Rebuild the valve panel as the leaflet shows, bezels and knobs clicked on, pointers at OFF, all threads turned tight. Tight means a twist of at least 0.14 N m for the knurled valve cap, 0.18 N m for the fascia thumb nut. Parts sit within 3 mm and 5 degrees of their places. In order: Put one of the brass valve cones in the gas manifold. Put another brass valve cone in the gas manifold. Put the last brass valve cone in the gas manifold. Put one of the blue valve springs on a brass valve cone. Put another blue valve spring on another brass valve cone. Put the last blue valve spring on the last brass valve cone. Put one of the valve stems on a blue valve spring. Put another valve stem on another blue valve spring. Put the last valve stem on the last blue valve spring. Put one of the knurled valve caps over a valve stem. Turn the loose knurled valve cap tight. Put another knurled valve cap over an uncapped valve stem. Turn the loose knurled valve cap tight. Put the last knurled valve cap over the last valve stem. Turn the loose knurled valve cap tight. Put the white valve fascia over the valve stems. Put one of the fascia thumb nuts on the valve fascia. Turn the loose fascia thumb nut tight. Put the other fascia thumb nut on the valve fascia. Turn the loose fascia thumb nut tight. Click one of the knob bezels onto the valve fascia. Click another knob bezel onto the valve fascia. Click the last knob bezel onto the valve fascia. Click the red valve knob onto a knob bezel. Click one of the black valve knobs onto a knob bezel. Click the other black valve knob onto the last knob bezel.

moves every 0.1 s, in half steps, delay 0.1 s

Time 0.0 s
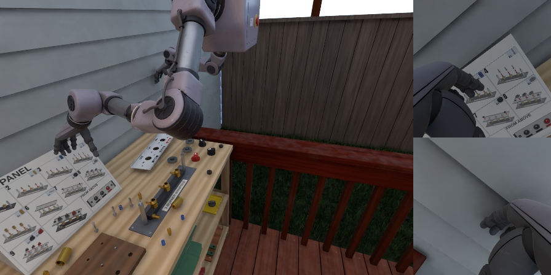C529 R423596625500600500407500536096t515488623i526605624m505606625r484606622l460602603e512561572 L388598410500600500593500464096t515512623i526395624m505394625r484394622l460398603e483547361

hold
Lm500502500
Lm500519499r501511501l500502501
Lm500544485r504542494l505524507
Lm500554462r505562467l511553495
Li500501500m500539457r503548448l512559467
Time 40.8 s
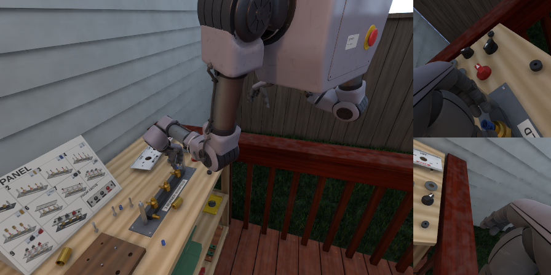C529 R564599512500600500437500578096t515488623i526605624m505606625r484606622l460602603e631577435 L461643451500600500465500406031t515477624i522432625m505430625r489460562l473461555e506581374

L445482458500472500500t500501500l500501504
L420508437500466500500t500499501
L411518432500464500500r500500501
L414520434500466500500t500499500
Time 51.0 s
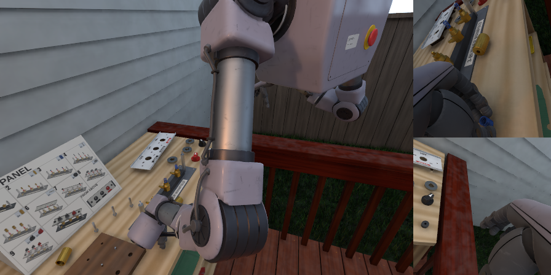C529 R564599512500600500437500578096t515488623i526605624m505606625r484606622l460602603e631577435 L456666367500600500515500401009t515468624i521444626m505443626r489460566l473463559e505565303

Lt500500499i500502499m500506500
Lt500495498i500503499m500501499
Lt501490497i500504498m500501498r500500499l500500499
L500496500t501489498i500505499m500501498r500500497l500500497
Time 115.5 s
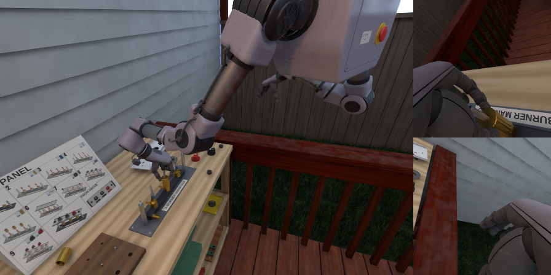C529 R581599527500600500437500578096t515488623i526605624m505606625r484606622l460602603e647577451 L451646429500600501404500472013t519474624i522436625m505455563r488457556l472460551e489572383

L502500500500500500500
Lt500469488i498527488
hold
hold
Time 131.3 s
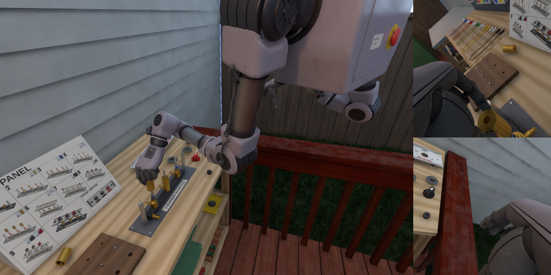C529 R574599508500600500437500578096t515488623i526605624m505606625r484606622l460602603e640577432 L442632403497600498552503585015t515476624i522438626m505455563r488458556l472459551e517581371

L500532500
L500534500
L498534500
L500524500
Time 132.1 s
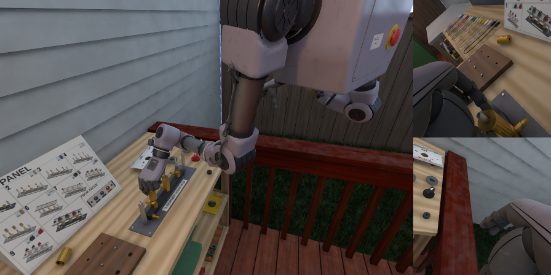C529 R574599508500600500437500578096t515488623i526605624m505606625r484606622l460602603e640577432 L442641403497600498552503585015t515476624i522438626m505455563r488458556l472459551e516581371

L500504500
L500506500
L500508500
L498508500
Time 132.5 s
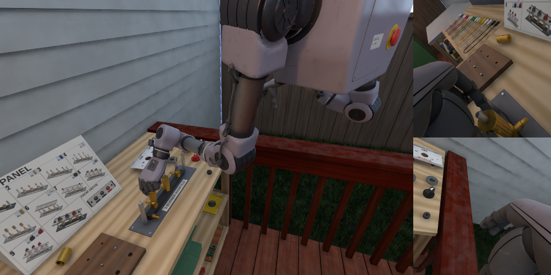C529 R574599508500600500437500578096t515488623i526605624m505606625r484606622l460602603e640577432 L443642403497600498552503585015t515476624i522438626m505455563r488458556l472459551e516581371

L498508500
L500508500
L502510498
L502498498
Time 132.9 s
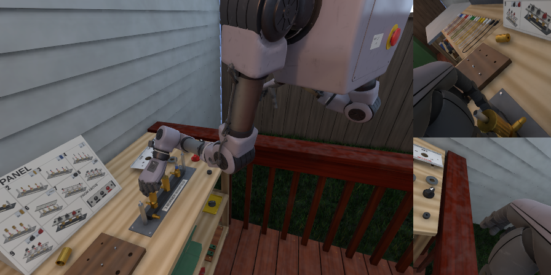C529 R573599508500600500437500578096t515488623i526605624m505606625r484606622l460602603e640577432 L442643404497600498552503585015t514477624i522438625m505455563r488458556l472459551e516581371

hold
hold
hold
hold
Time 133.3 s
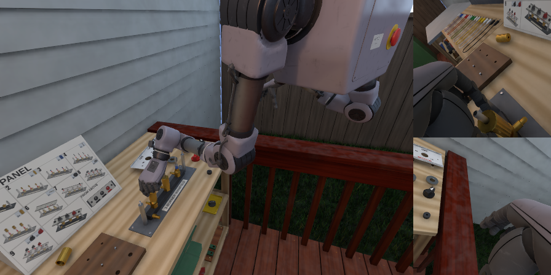C529 R574599508500600500437500578096t515488623i526605624m505606625r484606622l460602603e640577432 L442643403497600498552503585015t514477624i522438625m505455563r488458556l472459551e516581371

hold
L500502500
L500504500
L500508500
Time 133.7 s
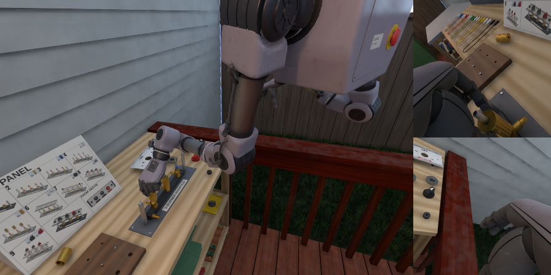C529 R574599508500600500437500578096t515488623i526605624m505606625r484606622l460602603e640577432 L442643403497600498552503585015t514477624i522438625m505455563r488458556l472459551e516581371

L500510498498500500500
L500510498
L500502502
hold
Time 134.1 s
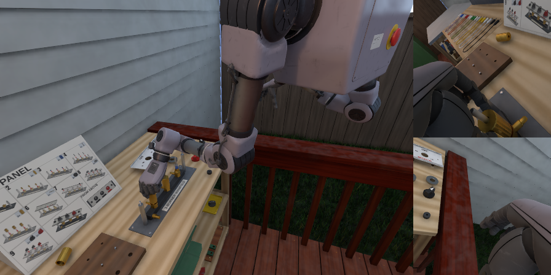C529 R574599508500600500437500578096t515488623i526605624m505606625r484606622l460602603e640577432 L442645403497600497552504585015t514476624i522438626m505455563r488458556l472459551e516581372

hold
L500500502502516500500
L498500500502538498500
L498500500502574498500
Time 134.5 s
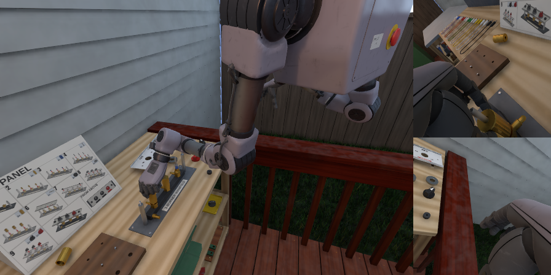C529 R573599508500600500437500578096t515488623i526605624m505606625r484606622l460602603e640577432 L442645403497600498562503579015t515476624i522437626m505455563r488458556l472459551e518582369

L496500500502602498500
L498500498502618498500
L496500500500622498500
L498500500500622496500
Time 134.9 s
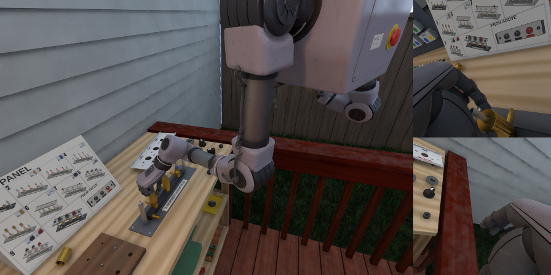C529 R573599508500600500437500578096t515488623i526605624m505606625r484606622l460602603e640577432 L441645403499600500599501513015t515476624i522437626m505455563r488458556l472459551e526583351

L498500502500622496500
L498502502500620498500
L500502502502622498500
L500502502502624498500
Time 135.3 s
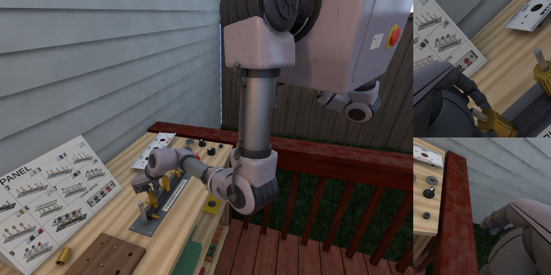C529 R574599508500600500437500578096t515488623i526605624m505606625r484606622l460602603e640577432 L441645404499600499575500434014t515475624i522437626m505455563r488458556l472459551e518582335

L500502502502624498500
L502500502500622496500
L502500502500622496500
L502500500500622496500
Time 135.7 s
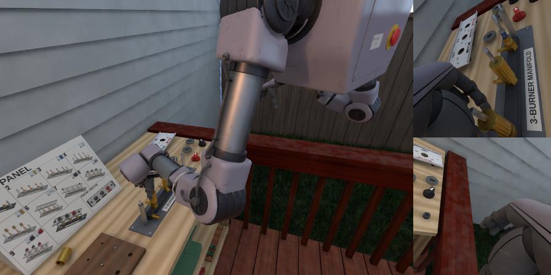C529 R573599508500600500437500578096t515488623i526605624m505606625r484606622l460602603e640577432 L441645405499600499499499400015t515475624i522437626m505455563r488458556l472459551e498577330

L502500500500624496500
L504500500500624496500
L504500498500624496500
L504500498498624498500
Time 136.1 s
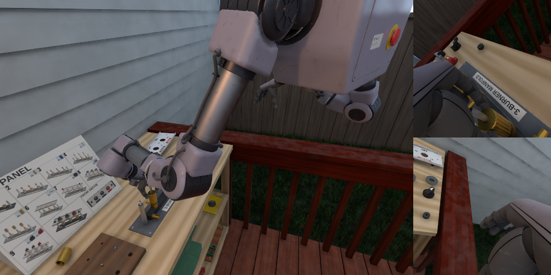C529 R574599508500600500437500578096t515488623i526605624m505606625r484606622l460602603e640577432 L442645405499600501423500436014t516475624i522437626m505455563r488458556l472459551e484574348

L502500498496622498500
L504500496496622498500
L504498498496618498500
L502498498496576498500
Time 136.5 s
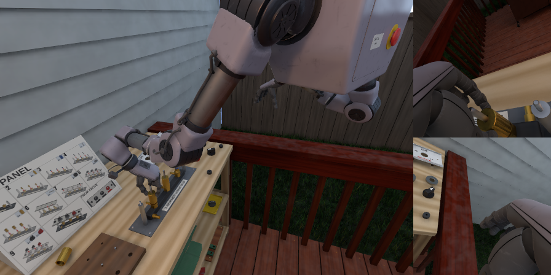C529 R574599508500600500437500578096t515488623i526605624m505606625r484606622l460602603e640577432 L442645405500600501400499506014t515475624i522436626m505455563r488458556l472459551e481572367

L500498498496530498500
hold
hold
Lt501492499i499511497r500499500
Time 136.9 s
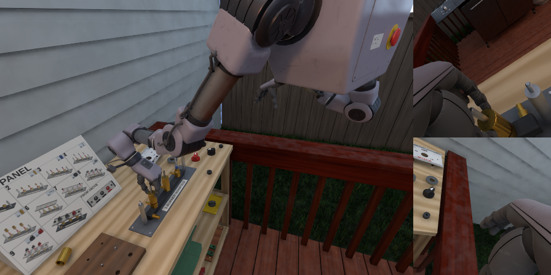C529 R574599508500600500437500578096t515488623i526605624m505606625r484606622l460602603e640577432 L443645405501600500404501528014t515475624i522436626m505455563r488458556l472459551e482570376

L498500500500498502500t500497500i499504499r500499500
Lt500500499i500499500r500501500
L498500498500494500500t500501500r500501500
L498500500500484500500i500499500
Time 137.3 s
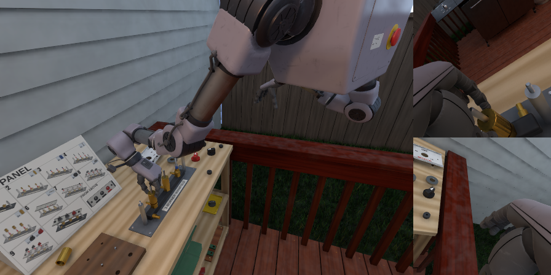C529 R574599508500600500437500578096t515488623i526605624m505606625r484606622l460602603e640577432 L443645405500600500403500526017t515476624i522434626m505455563r488458556l472459551e482570375

L498500500500466500500t500501500
L498502500500434500500t500503500i500498500
L496500498500404500500t500504500i500494499m500501503r500501503l500501502
L496500498500388500500m500501507r500501505l501502505
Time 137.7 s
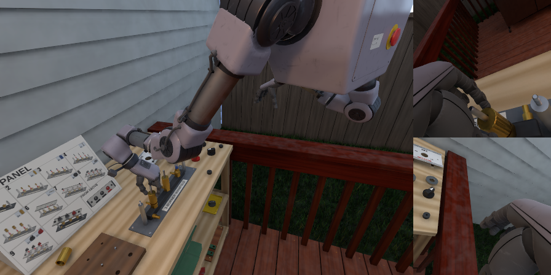C529 R573599508500600500437500578096t515488623i526605624m505606625r484606622l460602603e640577432 L442645405499600499401499483021t515479624i522431626m505456564r488458557l472460551e481572365

L498500498502386500500t500501500m500501507r500502506l501503506
L498500498502382500500t500499500i500499500m500500506r500501506l500502505
L498500496502382500500m500500504l500500504
L498500498502384502500i500501500m500500503r500500503l500500502
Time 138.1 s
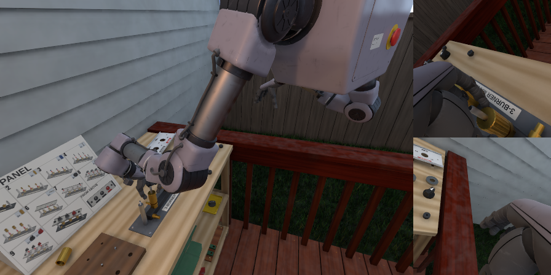C529 R573599508500600500437500578096t515488623i526605624m505606625r484606622l460602603e640577432 L441645405500600498444498417022t515479624i523428625m505457572r489460564l473462558e486575341

L500500498502384502500
L500500496502384502500
L500500496502382502500
L502500498502382504500
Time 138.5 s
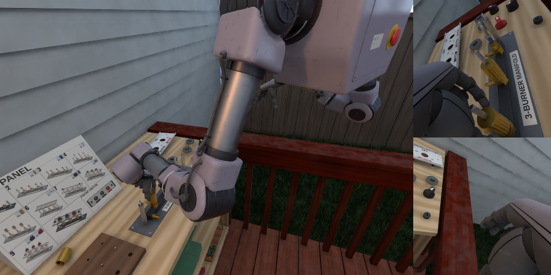C529 R573599508500600500437500578096t515488623i526605624m505606625r484606622l460602603e640577432 L441645404501600498512498401022t515479624i523428625m505457574r489460566l473463559e497577329

L502500498500382504500l500500501
L504500498500382504500
L504500498498384504500
L504500498498382502500
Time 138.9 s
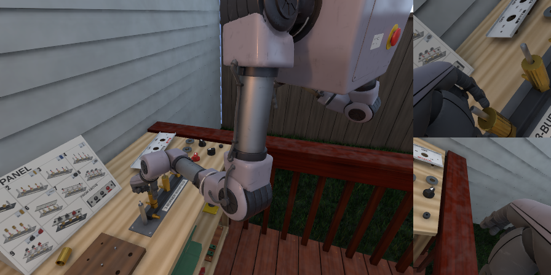C529 R573599508500600500437500578096t515488623i526605624m505606625r484606622l460602603e640577432 L441645403501600500581499441022t515479624i523428625m505457574r489460566l473463560e517581333

L504500500498382502500
L502500500498384504500
L504500502496382502500
L504498502496382502500
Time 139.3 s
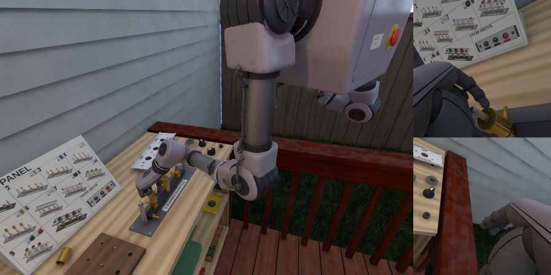C529 R574599508500600500437500578096t515488623i526605624m505606625r484606622l460602603e640577432 L442645403501600501596499528022t515479624i523428625m505457574r489460566l473463560e525583354

L504498504498382502500
L504498502498382500500
L504498502498382498500
L500498504496384498500
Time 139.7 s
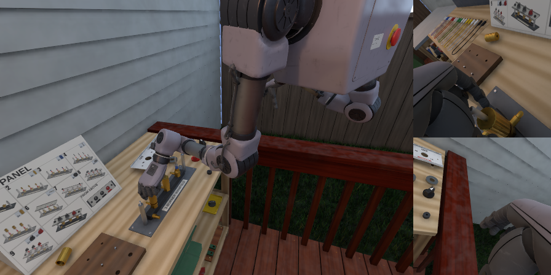C529 R574599508500600500437500578096t515488623i526605624m505606625r484606622l460602603e640577432 L443645403500600501544499590022t515479624i523428625m505457574r489460566l473463560e514581372

L502498504496390498500
L502496502498430498500
L502496500498470498500
hold
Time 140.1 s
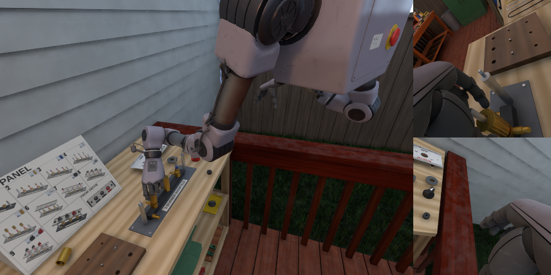C529 R573599508500600500437500578096t515488623i526605624m505606625r484606622l460602603e640577432 L443645404499600500493500600022t515479624i523428625m505457574r489460566l473463560e502576380

hold
L500500500t500499500i500501500
L500500500500502500500t500496500i500504500
L500500500500504500500i500504500
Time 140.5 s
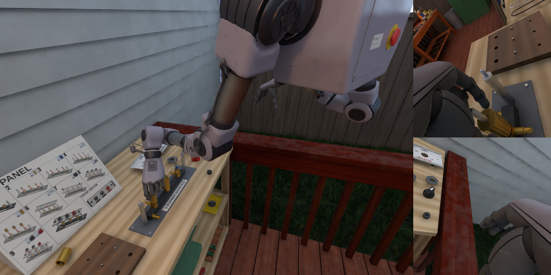C529 R574599508500600500437500578096t515488623i526605624m505606625r484606622l460602603e640577432 L443645404500600500494500600020t515478624i523430625m505457574r489460566l473463560e502576380

L500500500500504500500t500496500i500504500
L500500500500506500500t500500501i500504500
L500500498500512500500t500502500i500504500
L502502498500522500500t500499500i500501500
